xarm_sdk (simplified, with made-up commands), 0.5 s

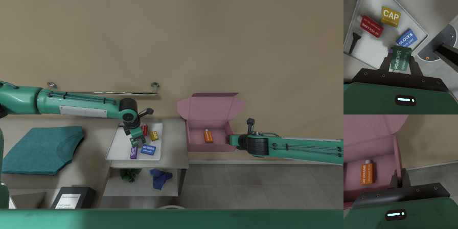R 516 -332 84, 66 0 -75, 0 -100 0, 9. L 482 168 124, 0 0 -100, -89 -47 0, 48. Base. Head 0 47. Camera 135 -1 679, 68 0 -73, 0 -100 0
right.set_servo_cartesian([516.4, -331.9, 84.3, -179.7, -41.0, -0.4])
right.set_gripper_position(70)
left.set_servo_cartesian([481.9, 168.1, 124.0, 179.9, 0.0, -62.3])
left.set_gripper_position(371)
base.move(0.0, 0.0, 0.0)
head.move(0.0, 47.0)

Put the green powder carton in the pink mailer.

right.set_servo_cartesian([515.7, -332.0, 85.0, -179.2, -41.2, -0.7])
right.set_gripper_position(0)
left.set_servo_cartesian([522.1, 17.2, 162.3, 179.5, -0.3, -15.9])
left.set_gripper_position(296)
base.move(0.1, 0.0, 0.0)
